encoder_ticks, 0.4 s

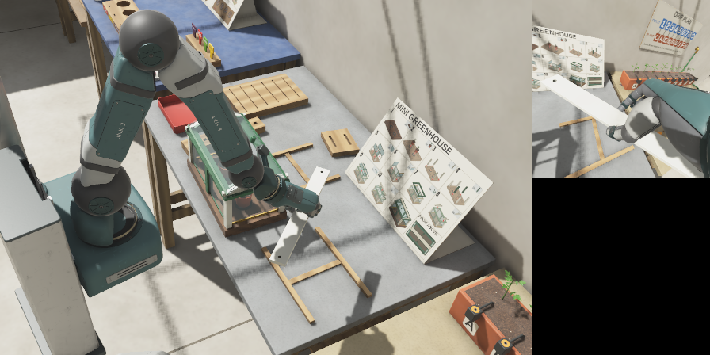R joints 23 15 143 -22 35, 479 -146 273, 32 24 -92, 63 -78 2, 21, tips 15 21 124, 16 69 125, 6 45 62. Torso joints 768. Base. Camera -156 -822 1233, 45 58 -68, 82 -57 5
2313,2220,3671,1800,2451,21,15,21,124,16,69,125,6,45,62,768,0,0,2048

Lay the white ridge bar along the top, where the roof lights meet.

2163,2227,3673,1788,2451,6,17,37,121,17,53,121,6,45,62,768,0,0,2048
